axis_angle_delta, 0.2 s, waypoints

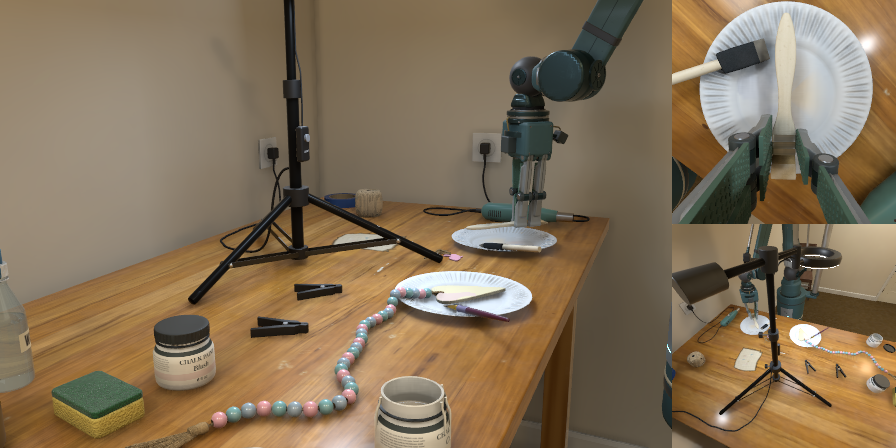R 454 -170 65, 0 0 -100, 67 -74 1, 28. Camera 168 1242 376, 46 -86 -23, -88 -47 -2

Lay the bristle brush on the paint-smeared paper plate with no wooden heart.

position: 0.0 0.0 -0.3; rotation: 0.11 0.58 0.81 1.0; gripper: 1.5
